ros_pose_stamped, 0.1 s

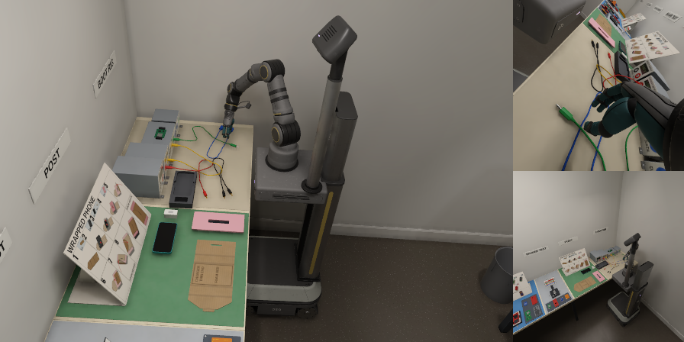R 310 -224 70, -2 -3 -100, 34 94 -4, 28, tips 12 19 104, 20 60 106, 5 60 106. Base. Camera 264 1514 1314, -5 -76 -65, -100 0 8
pose: {position: {x: 0.3096, y: -0.2237, z: 0.0699}, orientation: {x: -0.175, y: -0.984, z: 0.018, w: 0.005}}
gripper: {position: 0.0283}
thumb: {thumb_x: 0.0123, thumb_y: 0.0190, thumb_z: 0.1042}
index: {index_x: 0.0205, index_y: 0.0597, index_z: 0.1056}
middle: {middle_x: 0.0050, middle_y: 0.0601, middle_z: 0.1057}
base: {forward: 0.0000, left: 0.0000, turn_left: 0.000}

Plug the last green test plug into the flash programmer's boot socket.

pose: {position: {x: 0.3062, y: -0.2247, z: 0.0558}, orientation: {x: -0.162, y: -0.987, z: 0.003, w: 0.001}}
gripper: {position: 0.0285}
thumb: {thumb_x: 0.0125, thumb_y: 0.0185, thumb_z: 0.1043}
index: {index_x: 0.0204, index_y: 0.0598, index_z: 0.1055}
middle: {middle_x: 0.0050, middle_y: 0.0601, middle_z: 0.1056}
base: {forward: 0.0000, left: 0.0001, turn_left: 0.000}
